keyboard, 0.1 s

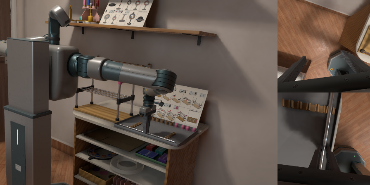R 93 577 1477, 0 100 0, -54 0 -84, 18. L -703 342 1999, 0 100 0, 99 0 -13, 128. Base. Camera 602, 2 22 98, 100 -8 0

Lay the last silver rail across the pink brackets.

-
